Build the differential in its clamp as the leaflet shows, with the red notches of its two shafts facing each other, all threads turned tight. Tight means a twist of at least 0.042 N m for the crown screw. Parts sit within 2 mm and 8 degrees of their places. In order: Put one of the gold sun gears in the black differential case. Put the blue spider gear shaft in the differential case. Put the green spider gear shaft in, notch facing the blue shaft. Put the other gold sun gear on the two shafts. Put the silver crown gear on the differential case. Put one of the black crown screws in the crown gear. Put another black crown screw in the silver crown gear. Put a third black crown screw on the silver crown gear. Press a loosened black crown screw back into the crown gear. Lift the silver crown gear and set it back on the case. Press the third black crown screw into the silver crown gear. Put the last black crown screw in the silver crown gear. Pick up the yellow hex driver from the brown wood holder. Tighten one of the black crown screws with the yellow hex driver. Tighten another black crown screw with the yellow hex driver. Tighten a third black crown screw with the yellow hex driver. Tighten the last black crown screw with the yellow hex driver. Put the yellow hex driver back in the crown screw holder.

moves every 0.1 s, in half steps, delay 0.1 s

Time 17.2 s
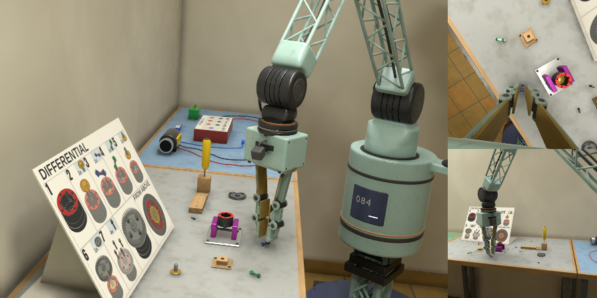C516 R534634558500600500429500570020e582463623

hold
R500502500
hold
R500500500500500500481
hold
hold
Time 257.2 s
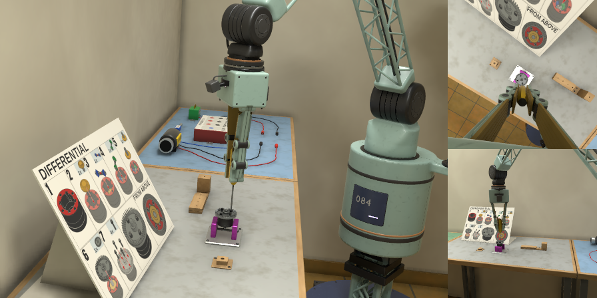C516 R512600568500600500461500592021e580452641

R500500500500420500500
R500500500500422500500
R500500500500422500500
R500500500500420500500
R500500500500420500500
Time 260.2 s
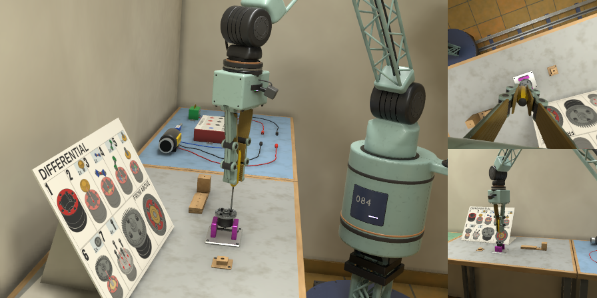C516 R512602568500600500446500416021e580453640

R500500500500578500500
R500500500500578500500
R500500500500578500500
R500500500500580500500
R500502500500580500500
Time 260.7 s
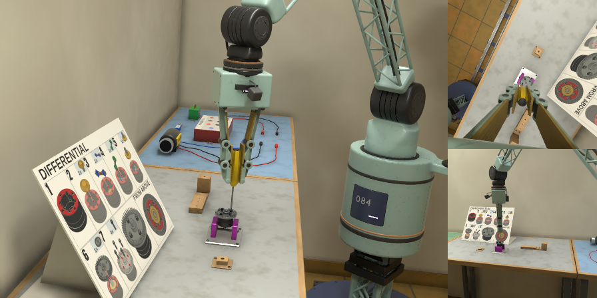C516 R512602568500600500401500483021e580453640

R500502500500578500500
R500500500500578500500
R500500500500580500500
R500502500500580500500
R500502500500578500500
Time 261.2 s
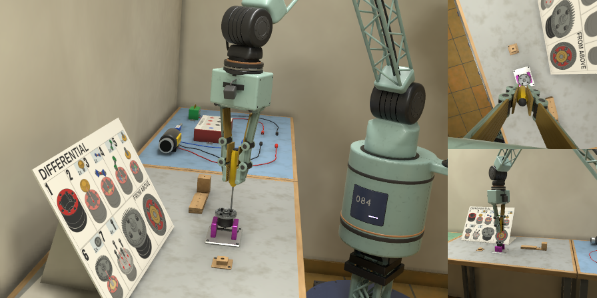C516 R512602568500600500417500556021e580453640

R500502500500578500500
R500502500500580500500
R500500500500580500500
R500500500500578500500
R500500500500578500500
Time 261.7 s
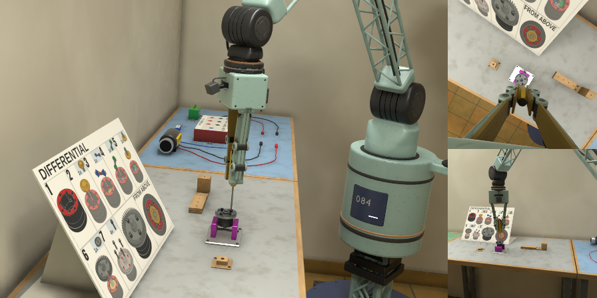C516 R512602568500600500479500598021e580453640

R500500500500580500500
R500500500500580500500
R500502500500580500500
R500500500500578500500
R500500500500578500500
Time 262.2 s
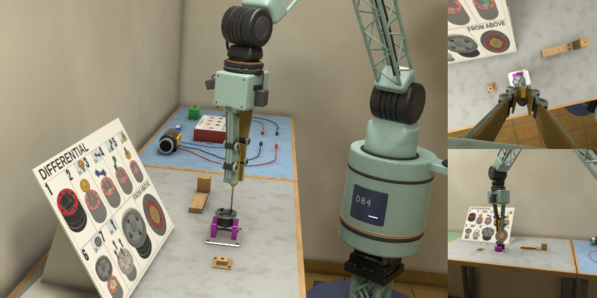C516 R512602568500600500553500585021e580453640

R500500500500580500500
R500500500500580500500
R500502500500578500500
R500502502498578500500
R500500502498580500500
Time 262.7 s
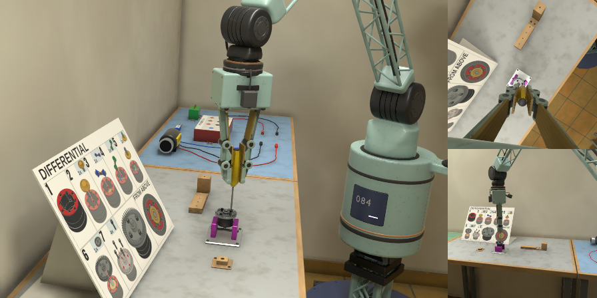C516 R512602568500600501597500526021e580453640

R500500500500580500500
R500500498502578500500
R500500500502572500500
R500496500500546500500
R500492500498510500500
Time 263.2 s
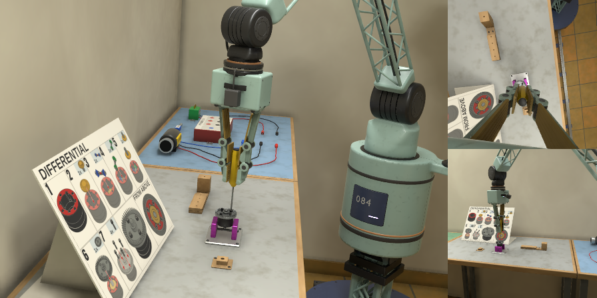C516 R512602568500600501592500460021e580453640

R500492500500468500500
R500496500500436500500
R500500500500424500500
R500500500500422500500
R500500500500422500500
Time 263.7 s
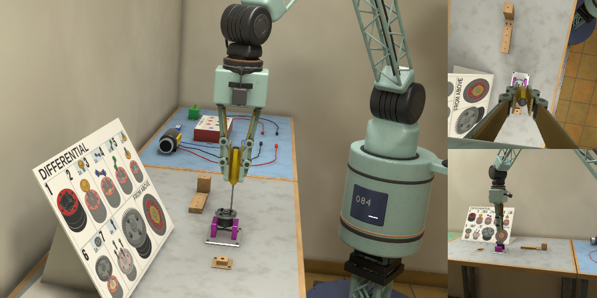C516 R512600568500600500600500500021e580452640

R500500500500422500500
R500500500500422500500
R500500500500422500500
R500500500500422500500
R500500500500420500500
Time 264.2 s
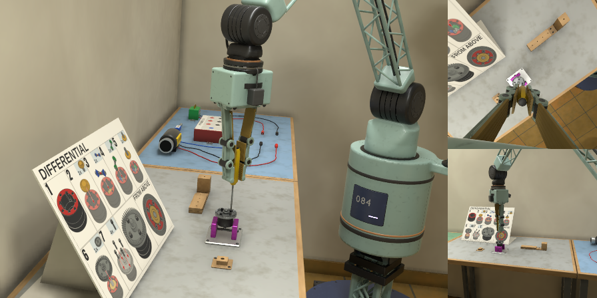C516 R512601568500600500573500568021e580452641

R500500500500420500500
R500500500500422500500
R500498500500422500500
R500498500500420500500
R500500500500420500500
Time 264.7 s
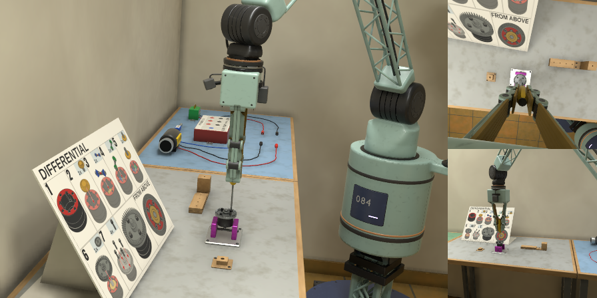C516 R512601568500600500506500600021e580452641

R500500500500422500500
R500500500500422500500
R500500500500420500500
R500500500500420500500
R500500500500422502500
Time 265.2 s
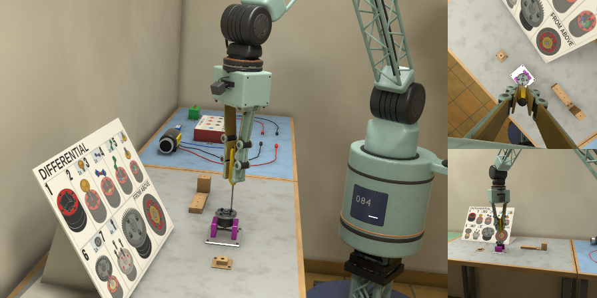C516 R512601568500600500441500581021e580452641

R500500500500422502500
R500500500500420500500
R500500500500420500500
R500500500500422500500
R500498500500422500500
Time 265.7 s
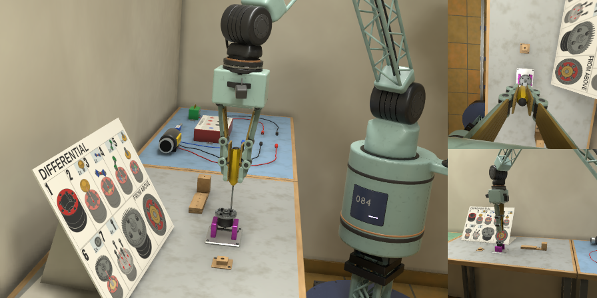C516 R512601568500600500402500518021e580452641

R500500500500420500500
R500500500500420500500
R500500500500422500500
R500498500500422500500
R500500500500420500500
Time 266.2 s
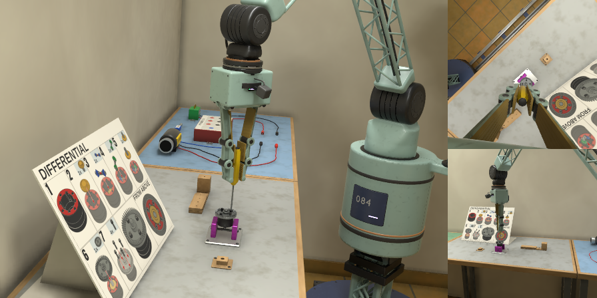C516 R512601568500600500417500445021e580452641

R500500500500420500500
R500500500500422500500
R500500500500422502500
R500500500500420502500
R500500500500426500500
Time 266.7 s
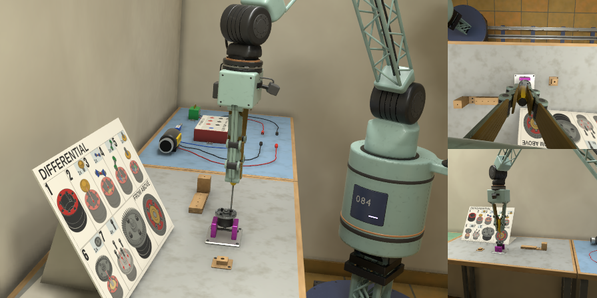C516 R512601568500600500478500403021e580452641

R500504500500456500500
R500508500500484500500
hold
R500502500
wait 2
R500500500500534500500
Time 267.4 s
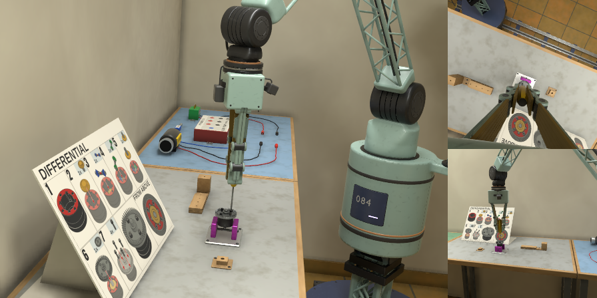C516 R512602568500600500514500401021e580453640

R500500500500568500500
R500500500500580500500
R500500500500578500500
R500500500500578500500
R500500500500578500500
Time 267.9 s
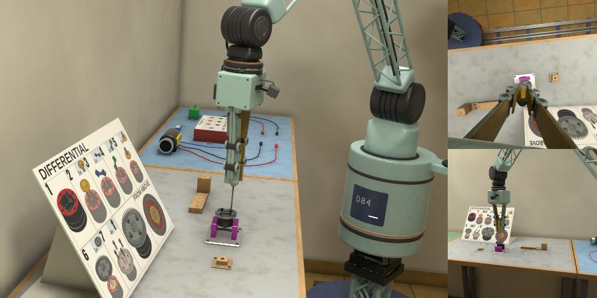C516 R512602568500600500459500409021e580453640

R500500500500578500500
R500500500500578498500
R500500500500578500500
R500500500500580500500
R500500500500580500500
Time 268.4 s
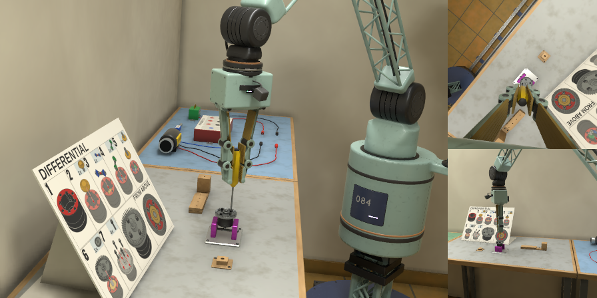C516 R512602568500600500408500461021e580453640

R500500500500578498500
R500500500500578500500
R500500500500580500500
R500500500500580500500
R500500500500578500500
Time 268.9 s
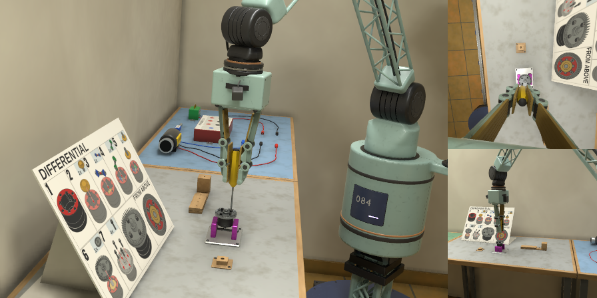C516 R512602568500600500407500536021e580453640

R500500500500578500500
R500500500500578500500
R500500500500580500500
R500500500500580500500
R500500500500578500500
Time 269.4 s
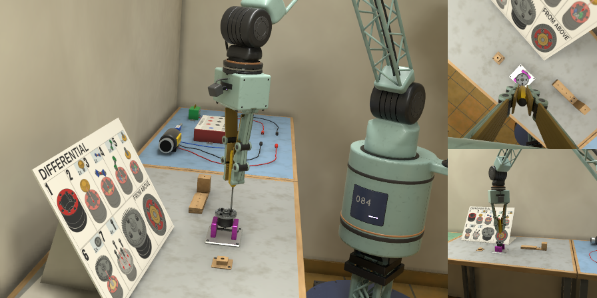C516 R512602568500600500458500591021e580453640

R500500500500580500500
R500500500500580500500
R500500500500578502500
R500500500500578500500
R500500500500580500500
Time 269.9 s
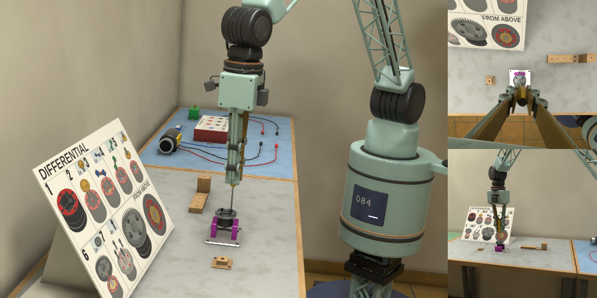C516 R512602568500600500532500595021e580453640

R498500500500580500500
R500500500500580500500
R500500500500578500500
R500500500500578502500
R500500500500580502500
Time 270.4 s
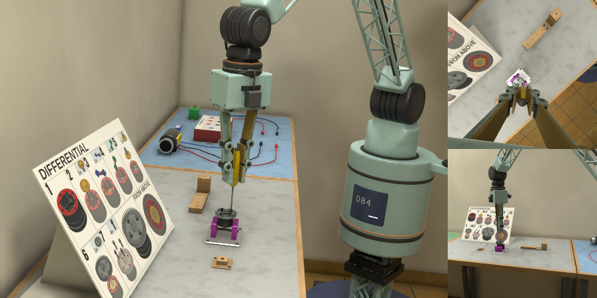C516 R512602568500600501588499547021e579453640

R500500500500580500500
R500500502498578500500
R500500502498578500500
R500500500500574500500
R500496498502546500500
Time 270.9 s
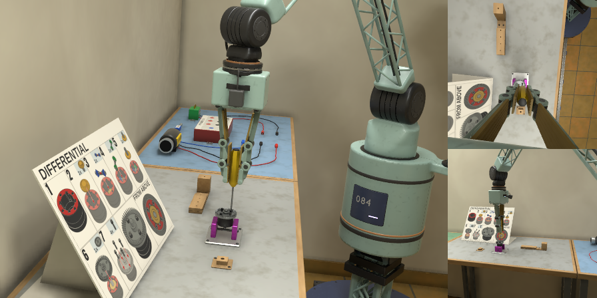C516 R512602568500600499596500473021e580453641

R500492500502510500500
R500492500500468500500
R500496500498436500500
R500500500500424500500
R500500500500422500500
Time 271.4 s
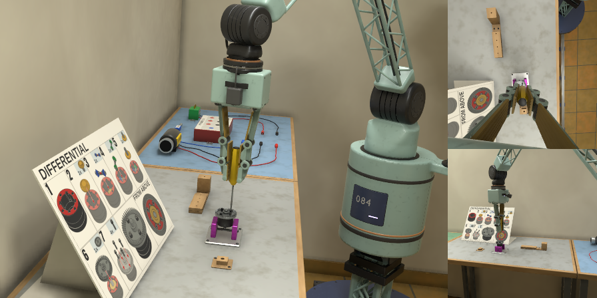C516 R512601568500600500597500477021e580452641

R500500500500422500500
R500500500500422500500
R500500500500422500500
R500500500500420500500
R500500500500420500500
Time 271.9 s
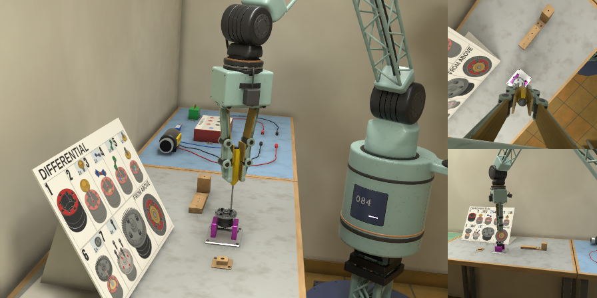C516 R512601568500600500587500550021e580452641

R500500500500422500500
R500500500500422500500
R500500500500422500500
R500498500500420500500
R500500500502420500500
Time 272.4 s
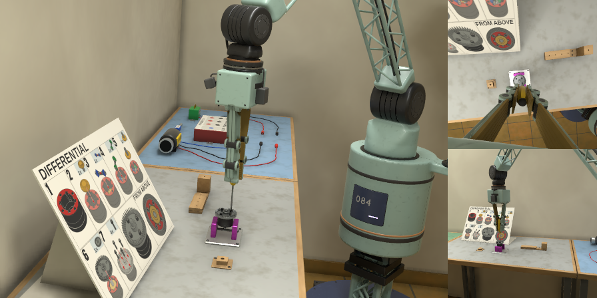C516 R512601568500600500535500594021e580452641

R500500500500422500500
R500500500500422500500
R500498500500420500500
R500500500500420500500
R500500500500422500500
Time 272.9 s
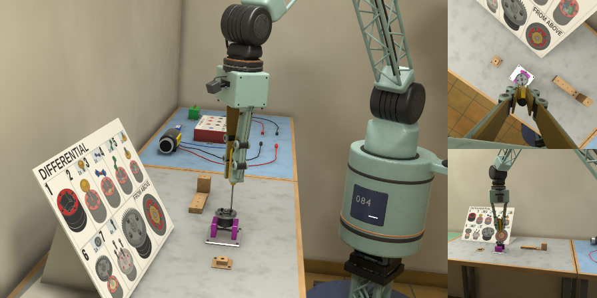C516 R512601568500600500454500589021e580452641

R500500500500422500500
R500500500500420500500
R500500500500420500500
R500500500500420500500
R500498500500422500500
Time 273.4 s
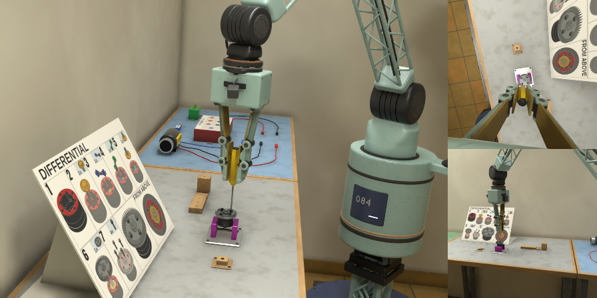C516 R512601568500600500408500539021e580452641

R500500500500422500500
R500500500500420500500
R500500500500420500500
R500500500500422500500
R500500500500422500500
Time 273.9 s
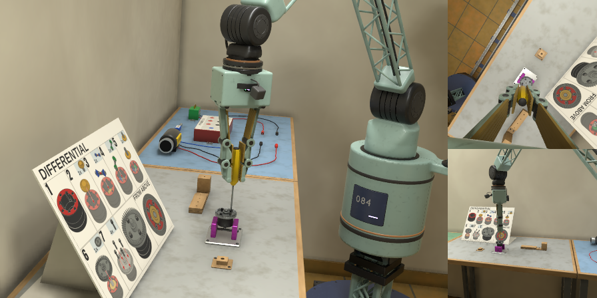C516 R512601568500600500409500458021e580453640

R500500500500420500500
R500498500500420500500
R500498500500422500500
R500500500500422500500
R500500500498420500500
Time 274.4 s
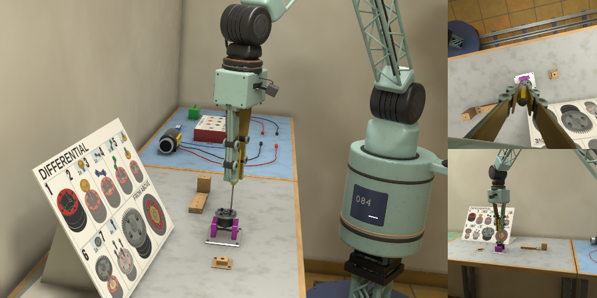C516 R512601568500600500456500410021e580453640

R500502500498426500500
R500504502500454500500
R500508500
R500506500
hold
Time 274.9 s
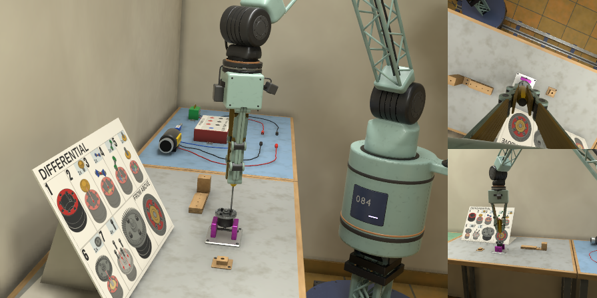C516 R512602568500600500514500401021e579453640

R500500500500500500500
hold
R500500500500506500500
R500500500500534500500
R500500500500564500500
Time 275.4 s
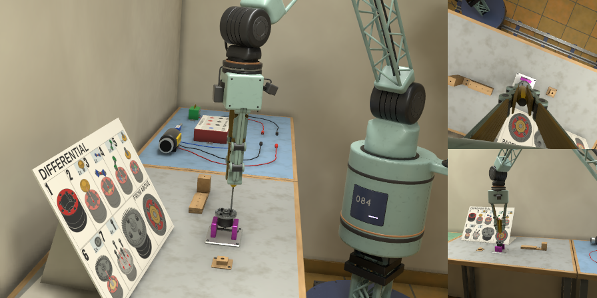C516 R512602568500600500512500401021e579453640

R500500500500576500500
R500500500500578500500
R500500500500578500500
R500500500500578500500
R500500500500578500500
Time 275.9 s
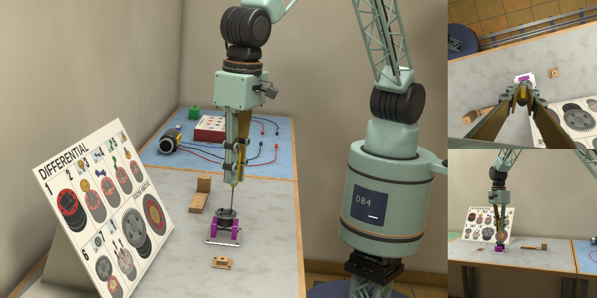C516 R512602568500600500446500416021e580453640

R500500500500578500500
R500500498500578500500
R500500498500580500500
R500500500500580500500
R500502500498578500500
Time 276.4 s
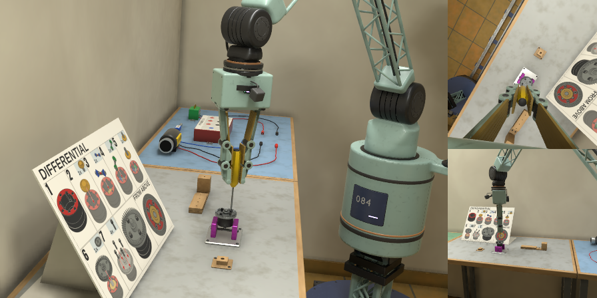C516 R512602568500600500403500476021e580453640

R500502500498578500500
R500500500500580500500
R500500498500580500500
R500500500500580500500
R500500500498578500500
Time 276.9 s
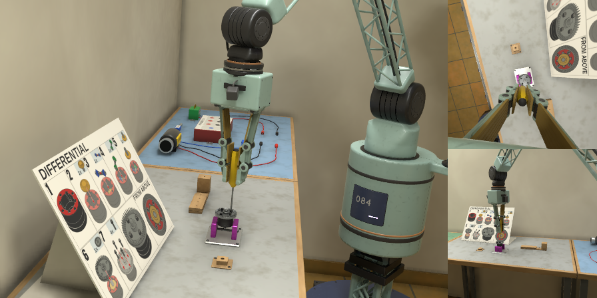C516 R512602568499600500413500550021e580453640

R500500500498578498500
R500500500498580500500
R500500498500580500500
R500500498500578500500
R498500500500578498500
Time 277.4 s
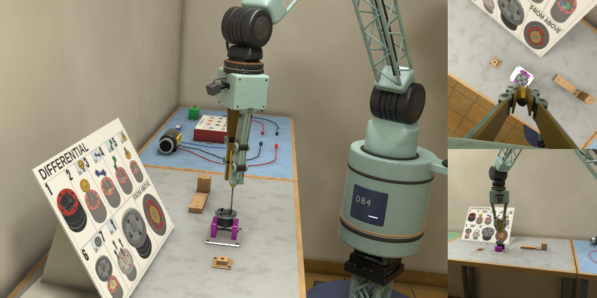C516 R512602568499600500472500596021e580453640

R498500500498580500500
R500500500498580500500
R502500500498578502500
R500500500500578500500
R500500500500580500500
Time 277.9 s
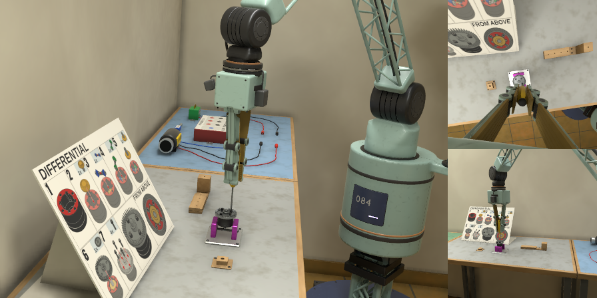C516 R512602568500600500546500589021e580453640

R498500500500580498500
R500500500498580500500
R500502500500580500500
R500502500500578502500
R500500500500578500500
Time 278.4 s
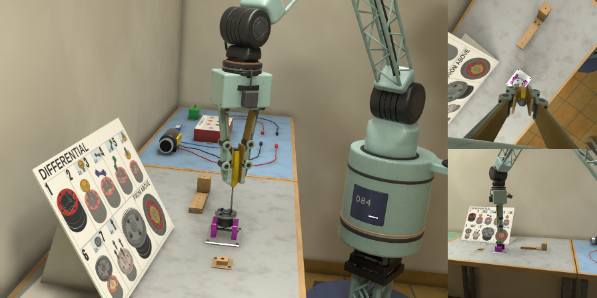C516 R512602568500600500595500532021e579453640

R500500500500580500500
R500500500500580500500
R500500500500572500500
R500496500498544500500
R500492500500512500500
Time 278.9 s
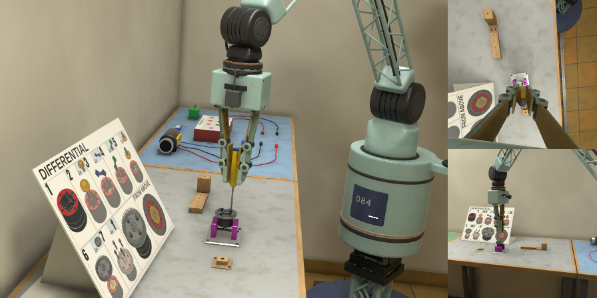C516 R512602568500600500592500460021e579453640

R500492500500470500500
R500492500500436500500
R500496500500422500500
R500500500500420500500
R500500500500422500500
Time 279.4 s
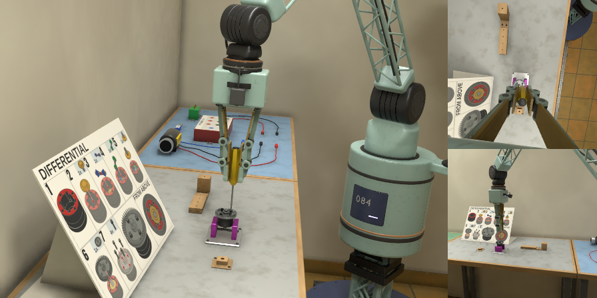C516 R512601568500600500599500485021e580453640

R500500500500422500500
R500500500500422500500
R500502500500438500500
R500508500500470500500
hold
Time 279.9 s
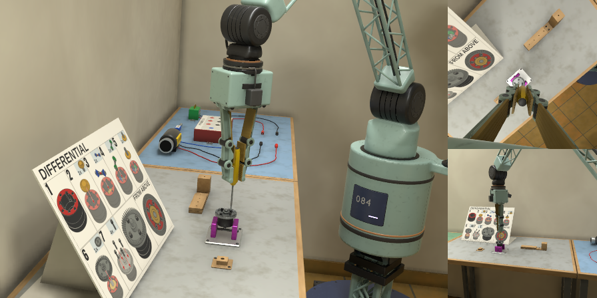C516 R512601568500600500583500556021e580453640

R500504500
hold
hold
R500500500500534500500
R500500500500568500500
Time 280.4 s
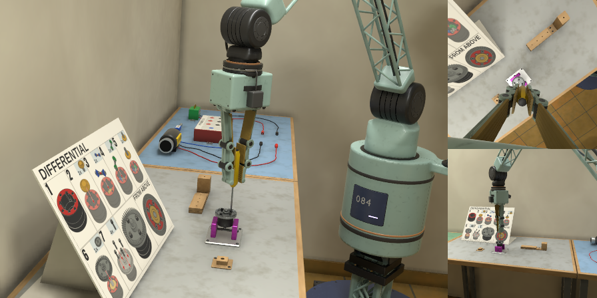C516 R512602568500600500581500559021e579453640

R500500500500576500500
R500500500500572500500
R500500500500570500500
R500500500500570500500
R500500500500570500500
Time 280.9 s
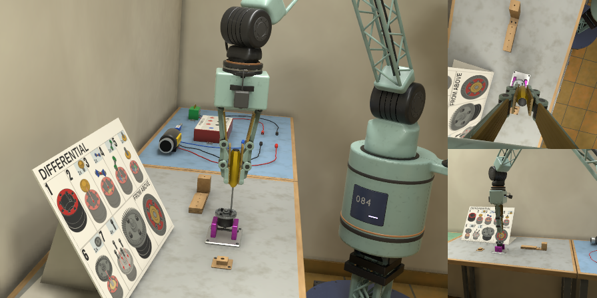C516 R512602568500600501600500494021e579453640

R500500502498570500500
R500500502498554500500
hold
R500500500502506500500
R500500500502504500500
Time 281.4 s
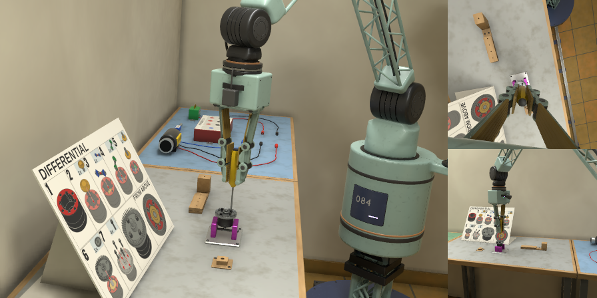C516 R512602568500600500589500454021e579453641

hold
hold
R500496500
R500490500
R500488500500500500500
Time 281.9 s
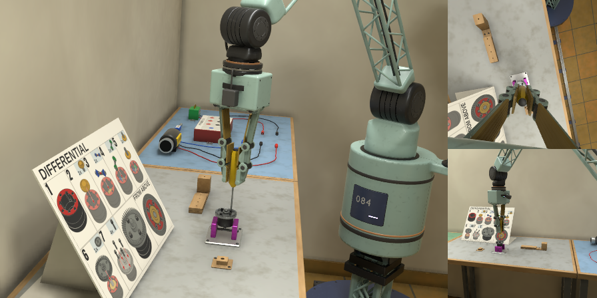C516 R512602568500600500588500453021e580453640

R500488500500494500500
R500488500500490500500
R500488500500490500500
R500492500500490500500
R500502500500488500500
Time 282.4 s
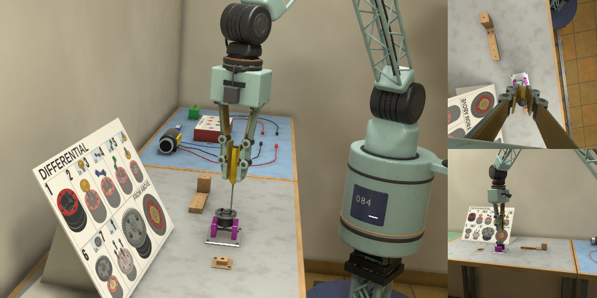C516 R512600568500600500592500460021e580452641

R502502500500490500500
hold
hold
R500500500500494500500
R498494500502466500500
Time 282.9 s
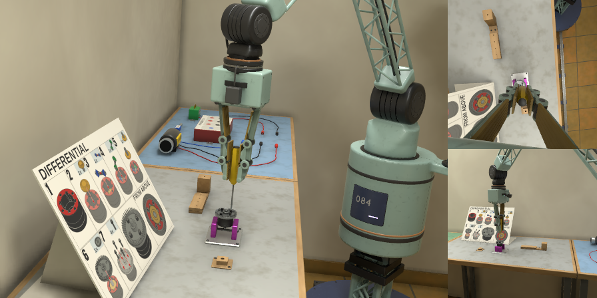C516 R512600568500600500594500465021e580452641

R498488500502434500500
R500490500500420500500
R500496498500420500500
R499500496500420500500
R499500492500420500500
